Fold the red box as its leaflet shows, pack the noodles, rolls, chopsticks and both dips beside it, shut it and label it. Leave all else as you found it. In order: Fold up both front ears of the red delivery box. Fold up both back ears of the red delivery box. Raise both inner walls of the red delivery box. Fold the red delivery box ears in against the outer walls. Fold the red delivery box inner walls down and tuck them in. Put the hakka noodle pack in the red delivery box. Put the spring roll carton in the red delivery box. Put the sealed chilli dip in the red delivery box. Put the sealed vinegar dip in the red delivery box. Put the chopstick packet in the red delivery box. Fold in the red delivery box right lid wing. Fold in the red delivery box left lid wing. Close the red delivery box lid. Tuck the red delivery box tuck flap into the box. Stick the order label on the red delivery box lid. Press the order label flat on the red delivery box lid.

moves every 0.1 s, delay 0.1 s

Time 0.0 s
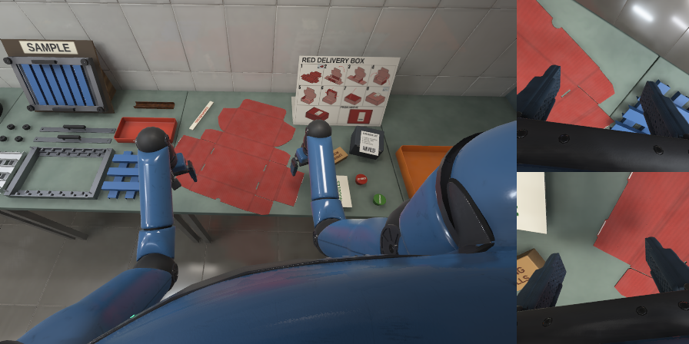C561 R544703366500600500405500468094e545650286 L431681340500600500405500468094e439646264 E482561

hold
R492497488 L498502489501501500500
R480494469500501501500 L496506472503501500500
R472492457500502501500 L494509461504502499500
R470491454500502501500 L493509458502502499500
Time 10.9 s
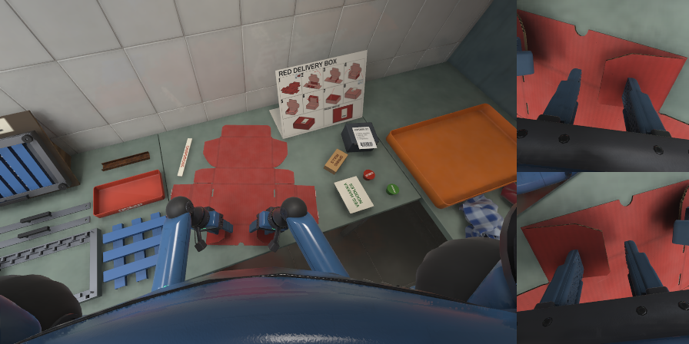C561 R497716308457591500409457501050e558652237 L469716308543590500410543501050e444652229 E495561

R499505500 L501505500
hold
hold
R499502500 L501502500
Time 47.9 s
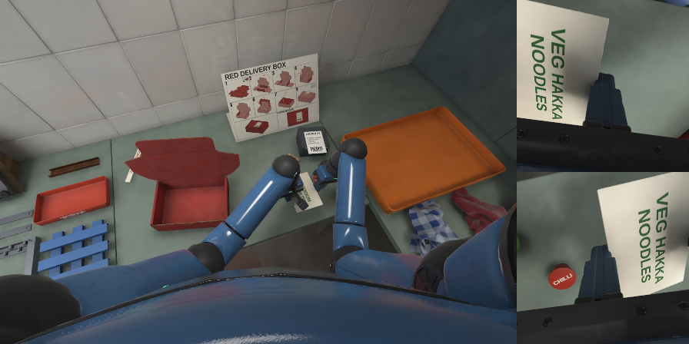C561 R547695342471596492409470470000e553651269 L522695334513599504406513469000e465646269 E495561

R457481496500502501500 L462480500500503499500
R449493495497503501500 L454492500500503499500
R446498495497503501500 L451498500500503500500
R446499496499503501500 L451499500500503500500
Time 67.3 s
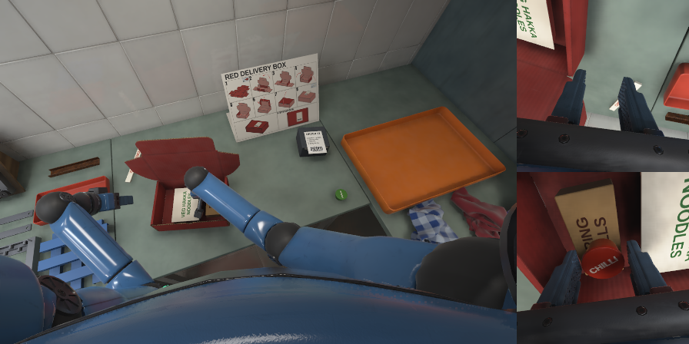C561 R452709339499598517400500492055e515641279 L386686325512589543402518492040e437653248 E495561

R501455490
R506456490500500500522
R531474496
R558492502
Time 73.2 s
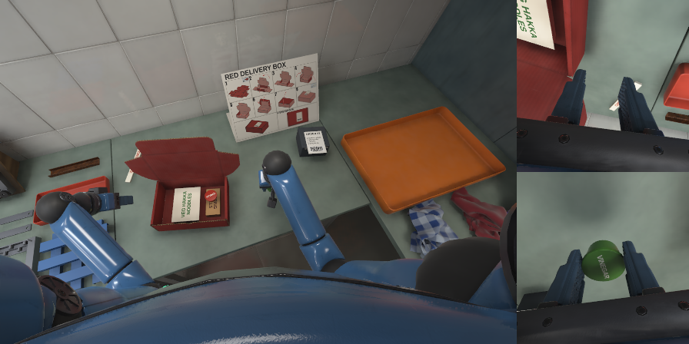C561 R503694342500598517400501492046e542652265 L386686325512589543402517492040e437653248 E495561

R435499497
R435499497
R434499497
R434499497
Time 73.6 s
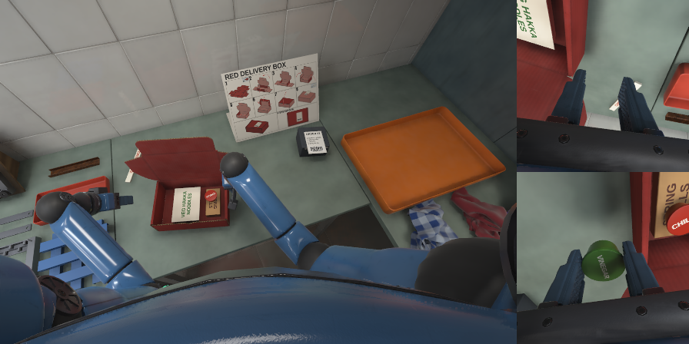C561 R475694340500599517400501492046e527647274 L386686325512589543402517492040e437653248 E495561

R435500496
R435500496
R435500496
R438503497
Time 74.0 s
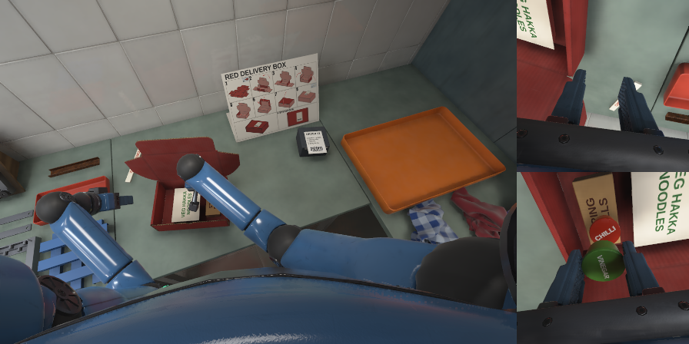C561 R446695339500599517400501492046e508636282 L386686325512589543402517492040e437653248 E495561

R457514498
R477525499
R487531499
R492525499
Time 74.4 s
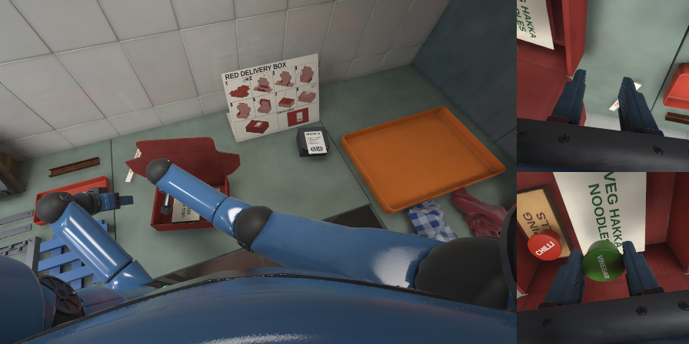C561 R430703338500599517400501492046e494623287 L386686325512589543402518492040e437653248 E495561

R497516499
R499512500500500501500
R499510500
R500507500
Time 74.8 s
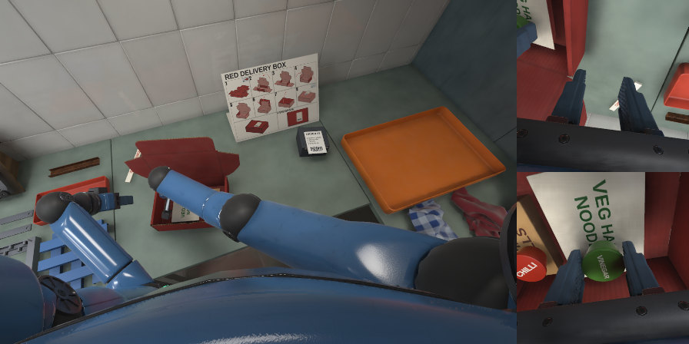C561 R428711338499599517400500492046e489615290 L386686325512589544402517492040e437653248 E495561

hold
hold
R501500499
hold
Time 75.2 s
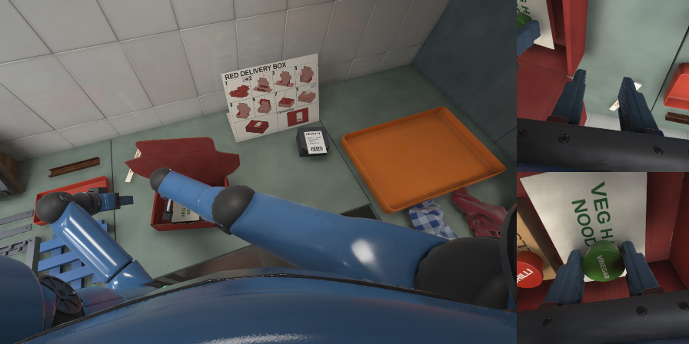C561 R428712338499598517400500492046e487613291 L386686325512589543402518492040e437653248 E495561

hold
R500500500500500500510
R500500500500500500509
hold
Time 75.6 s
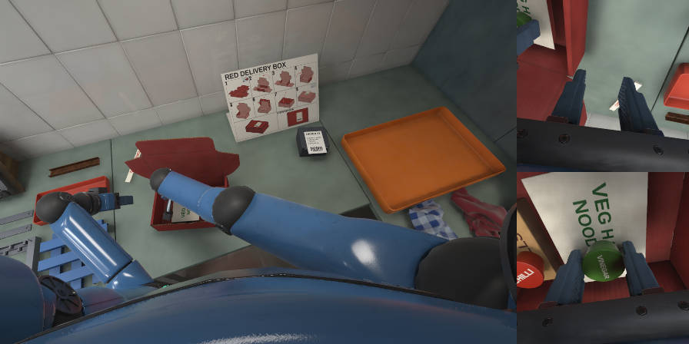C561 R428712338499598517400500492046e487613291 L386686325512589544402518492040e437653248 E495561

hold
hold
hold
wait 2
R500496499
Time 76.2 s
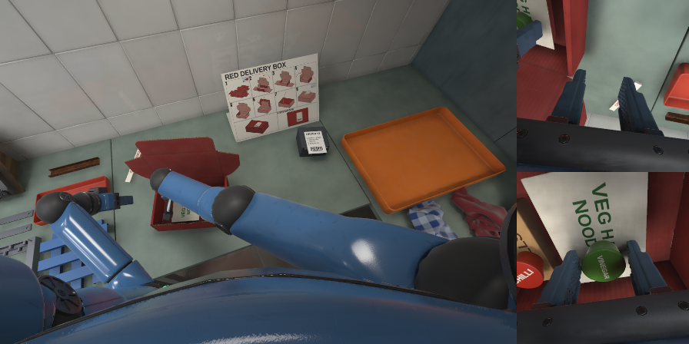C561 R428712338499599517400500492055e487613291 L386686325512589544402518492040e437653248 E495561

R500488497
R501483496
R501481495
R500481495
